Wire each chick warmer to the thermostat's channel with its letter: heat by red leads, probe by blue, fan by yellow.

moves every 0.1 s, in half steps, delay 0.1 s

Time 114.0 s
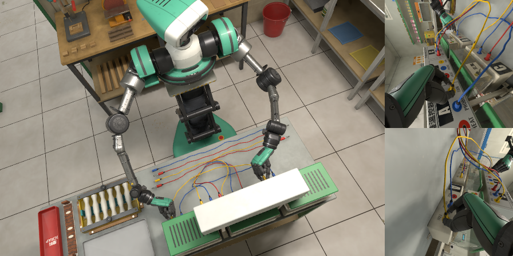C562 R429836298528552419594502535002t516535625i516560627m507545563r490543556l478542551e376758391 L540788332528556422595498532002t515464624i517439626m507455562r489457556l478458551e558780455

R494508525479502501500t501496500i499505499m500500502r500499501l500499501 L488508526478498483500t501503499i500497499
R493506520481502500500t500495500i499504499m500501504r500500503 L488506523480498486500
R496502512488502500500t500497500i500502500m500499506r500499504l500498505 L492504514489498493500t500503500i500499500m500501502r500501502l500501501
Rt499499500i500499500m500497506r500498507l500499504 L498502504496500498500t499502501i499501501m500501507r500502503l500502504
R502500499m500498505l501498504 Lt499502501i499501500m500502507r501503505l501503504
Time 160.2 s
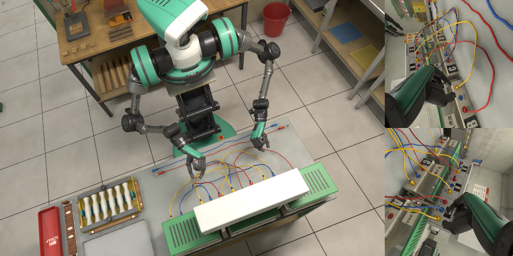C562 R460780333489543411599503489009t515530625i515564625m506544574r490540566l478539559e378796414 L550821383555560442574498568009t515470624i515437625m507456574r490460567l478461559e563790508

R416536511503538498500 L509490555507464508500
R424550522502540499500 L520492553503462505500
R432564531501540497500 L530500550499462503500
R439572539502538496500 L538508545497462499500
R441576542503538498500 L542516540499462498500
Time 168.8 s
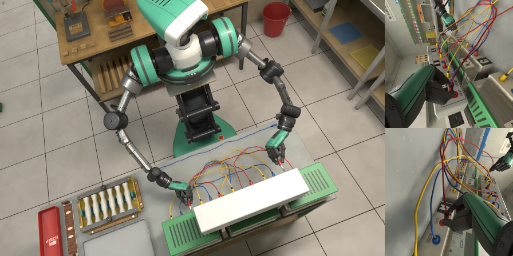C562 R450832316529555421594500534001t515536625i515561626m507545563r490543556l478542552e366778406 L557784348526558423595500532002t515465624i516440626m507455563r490457556l478458551e564783468

R501512495 L500516493500504500500
R504524491503498501500 L501530486500506500500
R504520491 L500524484
R504506491 L502508487500502500500
R502500492 L504500491
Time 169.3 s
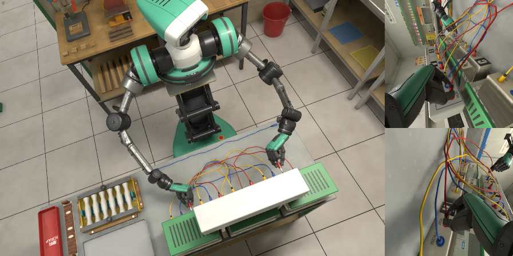C562 R451835313529556422594500535001t515536625i515561626m507545563r490543556l478542552e369781405 L557788345524558422596500529002t515465624i516440626m507455563r490457556l478458551e562784466

R501498495 L503498493t499493498i501509497
R501498495 L503498493
R503498493 L502500492
R504500491 L504500491
R504500491 L504498491
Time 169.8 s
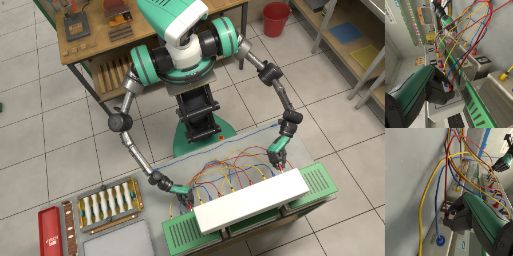C562 R451835312529556422594500535001t515536625i515561626m507545563r490543556l478542552e371781404 L558788343524558422596500529002t514465624i516441625m507455563r490457556l478458551e561783464

hold
hold
hold
hold
L500500500
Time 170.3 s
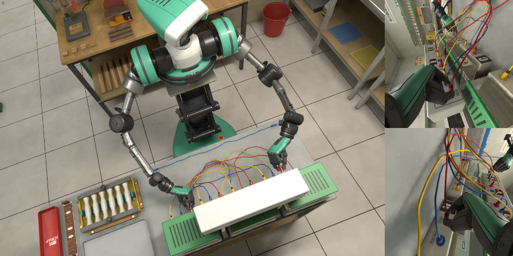C562 R452835311529556422594500535001t515536625i515561626m507545563r490543556l478542552e372781404 L559788342524558422596500529002t514465624i516441625m507455563r490457556l478458551e561782463

Rt501510497i502490497 Lt501490497i502510497
R499500498t501513495i502487495l501500500 Lt501487496i502513496
Ri502486495 L499498498
R501498495t501514495i502485495m500500499l500500499 L501498495
R504498491 L504500491i502513495m499500499
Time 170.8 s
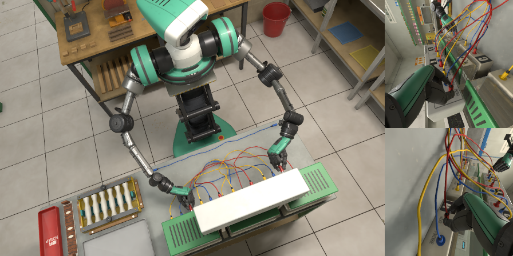C562 R452835311529556422594500535001t515537624i515560626m507545563r490543556l478542552e373781404 L559788342524558422596500529001t515464624i516441626m507455563r490457556l478458551e561782462

R504498488 L504500488
R506500487 L504500488t501485495i503516494
R505500485 L505500485t500482493i503518493
R504500484t502517494i503483494 L507500484t500479492i504521492
Rt502519493i504480493 L506502487t500476490i504523490
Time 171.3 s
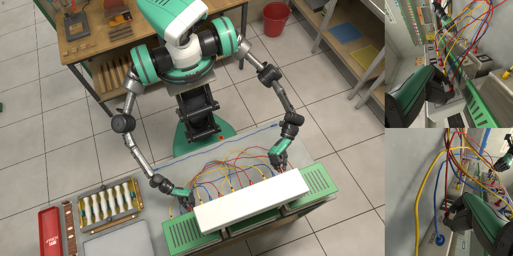C562 R453835308529556422594500535001t515537624i516560626m507545562r490543556l478542551e376782402 L559788340524558422596500529001t516464624i516441625m506455562r490457556l478458551e560781460

Rt502522492i504478491 Lt501474489i504526488
Rt502524490i504475489 Lt501474489i501528486l500500499
Rt502527488i503473487
Rt503528488i505472487 Lt503474489
hold
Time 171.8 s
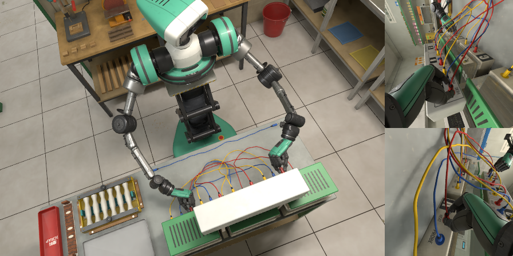C562 R453835308529556422594500535000t515537624i516559626m507545562r490543556l478542551e376782402 L560788340524558422596500529000t514463624i517441625m506455562r490457556l478458551e560781460

Rt502522491i503478491 Lt502480492i503521491
R501500497t501507498i501492498 L502502496t501493498i501508498
R500500500t500499500i501500500 L500502500t500501500i499500500
R499502503496500500500t500499500i500501500 L498502504496500498500t499502500i498499500
R499502505493500500500t500498500i500502500 L497502507494498494500t500502500i499499499
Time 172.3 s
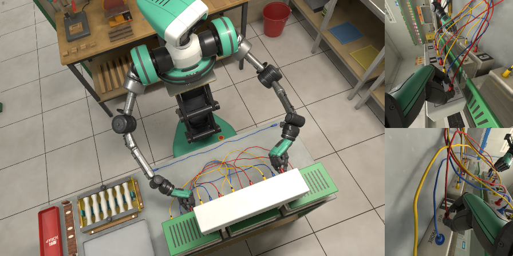C562 R453835308529555422594500535002t515536625i516561626m507545562r490543556l478542551e375782403 L559788340524558422596500529003t515465624i517440626m506455562r490457556l478458550e560782461

R497504514487502501500t500498500 L494504513488496491500t500502500i499498500
R494502522480502502500t500497499i500503499 L490504522483496487500t500502500i499497500
R493504523478502502500i500502499 L489502525480496486500i499498500
R493502520481502500500t500497500i500501500m500500502r500499502l500499501 L490502522483496487500m500500502r500501502l500501501
R497502511488502500500m500499507r500500504l501497503 L493502511489498493500t501501500m500501505r500502504l501503503
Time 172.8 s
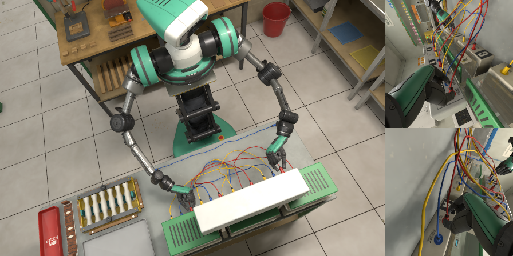C562 R452835312528543414594506533007t515532624i516564625m507545562r490543556l478542551e371786409 L558789344532544416594494533007t514468624i516437626m506455562r490457556l478458550e561787470

R499500503496500500500m500498508r500499503l500499504 Lt501501500m500503506r501503505l500501504
Rm500497505r500498506l501499503 Lm500501507r500501506l501501503
Rm499499504r500498505l500501504 Lt500501500m500500504l501500506
Rr500499505l501499505 Lm500500503r500500504
Rr500500502 Lm500500502
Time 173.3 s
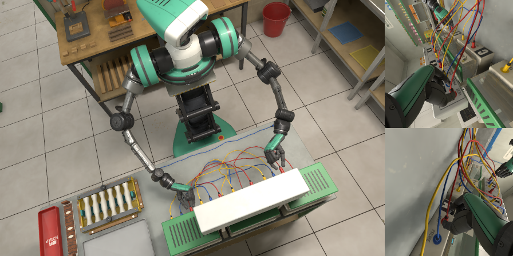C562 R451835312527541413594507533008t515530624i516564626m506542571r490540563l478540556e370787409 L557789344533541415594493533007t515469624i516436626m506457570r490459563l479461557e561788471

R501500502m500501502r500500502 L502500499i499500500m500500502r500500502
R503500501t501503500i500496500m500501502 L503500498t500498501i500504500m500499503r500500501
Rt500505500i500494500m500501502 Lt500496501i500506500
Ri500493500 Lt500496500i500506500
Rt500504500i500493500 Lt500494500i500506500
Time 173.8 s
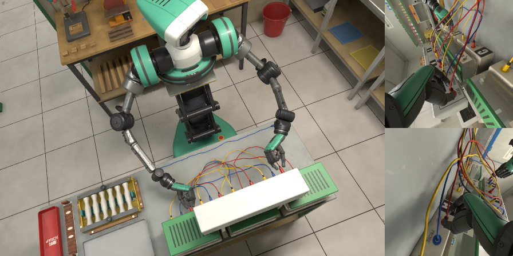C562 R452836312527541413594507533003t515534624i516560626m506543574r490540566l479539559e370787409 L558789344533541415594493533004t515467625i516440626m506457574r490460566l479460559e561788471

Rt500504500i501493500 Lt500494500i500502500
Rt500505500i500498499 Li500501499
Rt500503499i501494498 Lt500496498i501506498
Rt501507497i502491496m500500497r500500498l500501498 Lt501494497i502511497m500500497r500500497l500500498
R501500497r500500497l501500497 L501500497
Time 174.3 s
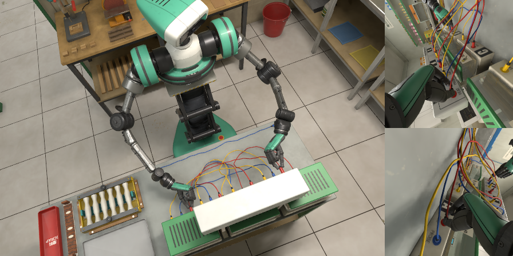C562 R452835313528541413594507533000t515536625i516556626m506544574r490540566l479539559e370787409 L558789344533541415594493533000t515463625i516443626m506456574r490460566l479460559e561788471

R503500493t501507498i502490497m500500497l501500497e502496492 L501500495t500494498m500500497r500500497l500500497
R504498488i501491498m500500497r500500497l501500498 L506500490t500493498m500500497r500500497
R504498484m500500497r500500497l500500498 L508500486m500500497l501499498
R506498478m500500497l500500498 L510500482m500500497r500500497l501499498
R507500473t500508498m500500497r500500497l500500498 L511504479
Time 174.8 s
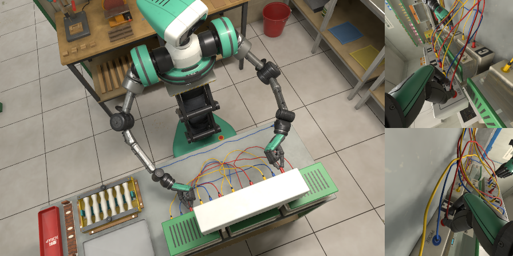C562 R452835312528541413594507533000t516536624i517553626m506544569r490540561l479539555e371786408 L558788344533541415594493533000t516463624i517446626m506456569r490460561l479460555e561788470

R508500470 L513504476m500500497r500499498l500500498
R508500467i501492497m500500497r500501498l500501498 L516504472
R508500470 L517504469
R506500475 L514504473m500499498r500499498l500499499
Rm500501499r499501499l500501499 L513504476
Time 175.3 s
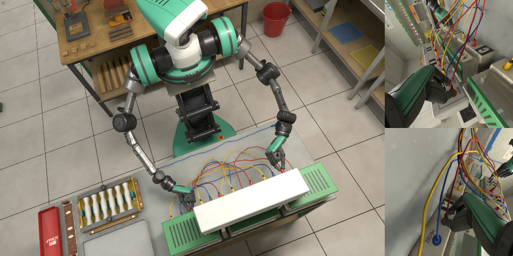C562 R453835310528541413594507534000t516536625i517553626m506544565r491541558l479540553e374787407 L559788341532541415594493533000t516463624i517446626m506456566r490459559l479460553e560787467

hold
L514504477
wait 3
L516504476
L517504474
L518504471
hold
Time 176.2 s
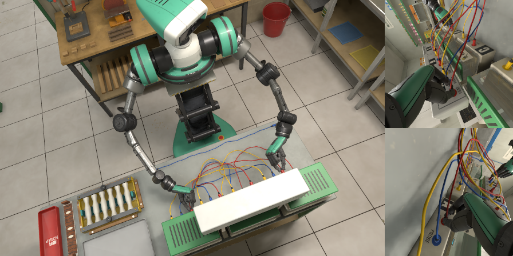C562 R453835310528541413594507533000t516536625i517553626m506545564r490542558l478541552e375787406 L559788341532541415594493532000t517463624i517446626m506455564r490458557l478459552e560787466

R505500476
hold
hold
L519506470
hold
L520506467
L522506466
L523506465
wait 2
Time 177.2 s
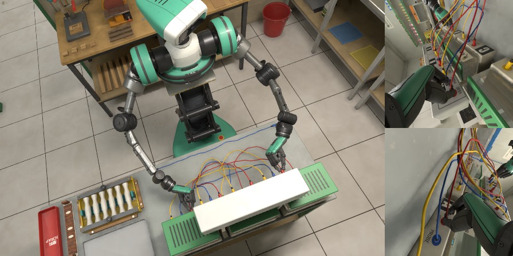C562 R453835310528541413594507533000t516536625i517553626m506545564r490542558l478541552e375787406 L559788341532542415594493532000t518463624i517445626m506455564r490458557l478459552e560787466

hold
L524506462
L526506461
R504510488503500501500 L506510487503500501500
hold
R504508488 L506510483
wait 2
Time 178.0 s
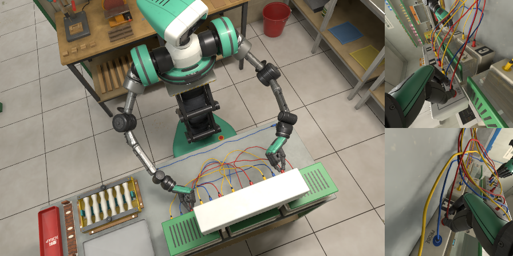C562 R453836310528542413594507534000t515536625i517553626m506545564r490542558l478541552e374787406 L558789341531543415595493532000t517464624i517446625m506455564r490458557l478459552e560787466

R503506486500500500500 L509508480
hold
L511508479
L512508477
hold
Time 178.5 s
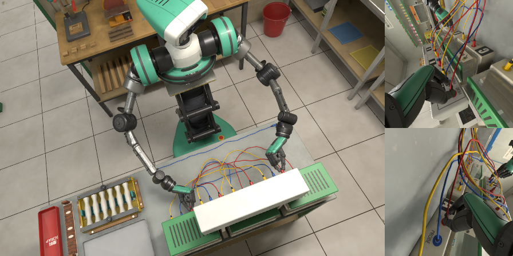C562 R453836310528541413594507534000t515536625i517553626m506545564r490542558l478541552e374787407 L558789341531543415595493532000t517463624i517446626m506455564r490458557l478459552e560787466

hold
L512506477
L513506476
L514506473
L516506472
hold
L516508472
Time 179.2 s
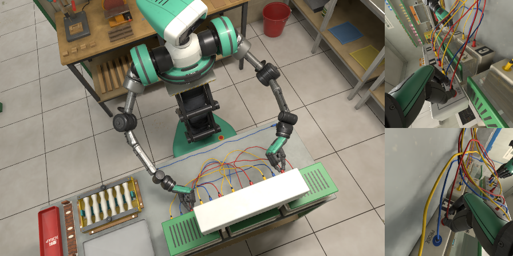C562 R453836310528541413594507534000t515536625i517553626m506545564r490542558l478541552e375787407 L558788341531543415595493531000t517463624i517446626m506455564r490458557l478459552e560786465

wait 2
R504506488t500507498i500493498m500500501l500500501 L513508478t499496499i500504499
Rt500502499i499500499m500499505r500500502l500500502 L511508484t500499500i500501500
Rt500497500i499508500m500500506r500499506l500499503 L510508485t500501500i500499500
R503504489t500495500i499510500m500500506r500498507l501498506 L510508485497498499500t500502500i500498500
R502504492t500494500i499511500m500500502r500500504 L510510485t500503500i500497500
R502504496498500501500t500495500i499508500m500500502r500500502l501499504 L508510486t500503500i500496500
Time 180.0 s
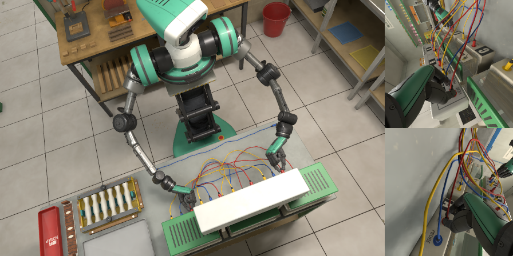C562 R453836309528541413594507533005t515532625i516560626m506544571r490540564l478539557e375787406 L558789341532542415594493532001t518466624i517444626m506455564r490458557l478459552e560787466

R500504500t500498500i499503500m500500502r500500502 L504506491t499506500i499494499m500500502r500500502l500501502
R498500504t501500500i499500500 L498502501497498499500t498504500i498493499m500503504r500500504l500501504
Rt500501500i500498500m500500502 L497500507t498502500i498495500m500502505r500501503
Li499499500m500500503r500503504l500500503
Ri500499500 Lt499499500m500500502r500502504
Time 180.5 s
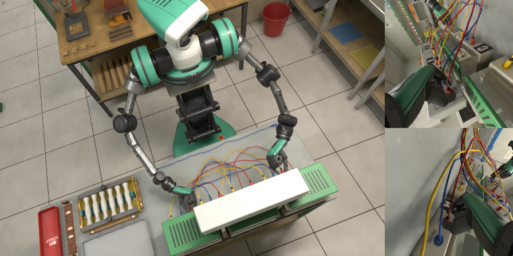C562 R453836309528541413594508533009t515530624i515564626m506544573r490540566l479539560e374787407 L559790340533541415594493533009t516471624i515436625m506457568r490459561l478460556e560788467

Rm500499501 Lm500500502l500500502
Li500501500m500500502r500499503l501501503
Lm500500502
R499498503 L497496507m500500502l500501501
R497494507 L495490515m500500502
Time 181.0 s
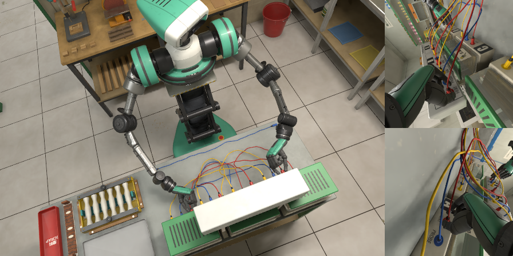C562 R453837309528541413594508533008t515530624i515563626m506543574r490540566l479539560e374787407 L559790340533541415594493533008t515470624i515436625m506457571r491460566l479461560e560788467

R497492507t500505500i501495500 L496490516t500495500i500504500m500499503
L498494508
Rt500505500i501494500 Lt500495500i501505500l501500500
R499500498t500505500i500494500 Lt500495500i501505500
Rt500505500i500495500 Lt500495500i501505500
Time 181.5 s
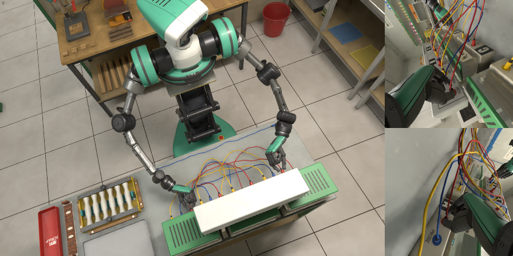C562 R453836310528541413594508533000t515535624i516558626m506543574r490540566l479539560e373786407 L559789342533541415594493534001t515465625i516441625m506456574r491460566l479461559e561788469

Rt500501500i501494500 Lt500495500i500505500
Rt500504498i501495498m500500499r500500499 Lt500498499i500502499
Rt500506497i501493497m500500497r500500497l500500498 Lt500494497i501506497m500500498r500500498l500500498
R501498497t501507497l501500497 L502500496m500500497r500500497
R501498495t501507499i501493498m500500497r500500497 L503500493t500493498i501507498m500500497l500500497
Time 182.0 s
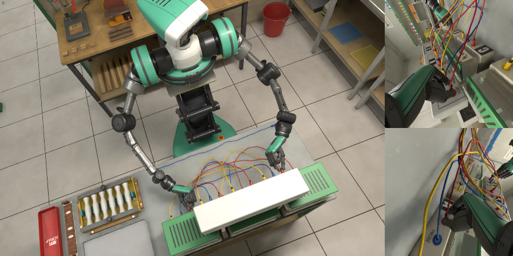C562 R453836310528541413594508533000t515537624i516555626m506543573r490540564l479539559e373787407 L559789342533541415594493533000t515462624i516444625m506456573r491460565l479461559e561788468

R501498490t500506499i501494499m500500497r500500497l501500497 L504500491m500500497r500500497
R503498486m500500497l500501498 L508500486t500493498i501507498m500500497r500500497l500500498
R505498481t500506498i501493498m500500497r500501498 L510500482m500500497l501499498
R507498477t500507498l500501499 L513502478m500500497r499500497l501499498
R506498475t500508498i501492497m500501498r500501498l500501498 L512502477m500500497l500499498
